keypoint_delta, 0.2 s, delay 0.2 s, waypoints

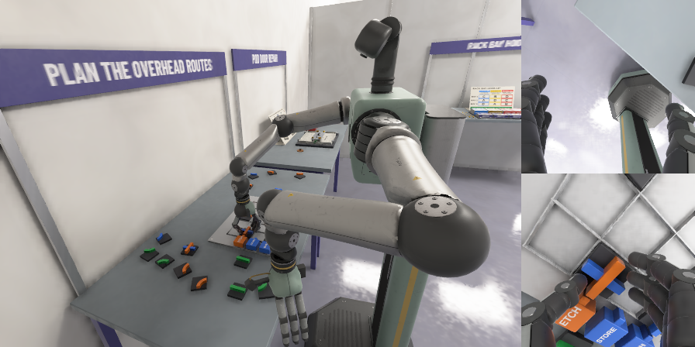R -100 691 928, 4 100 3, 92 -5 39, 44, tips 0 -33 145, 23 31 147, 0 29 147, -23 30 147. L 31 588 440, 2 100 -5, -21 5 98, 126, tips 0 76 145, 23 -74 147, 0 -74 147, -23 -74 147. Base. Camera 1550, -2 41 91, 100 6 0

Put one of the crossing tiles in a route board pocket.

R500480505513499506487501494t500511500i500495500m500495500r500494500 L500500501500501498500499498
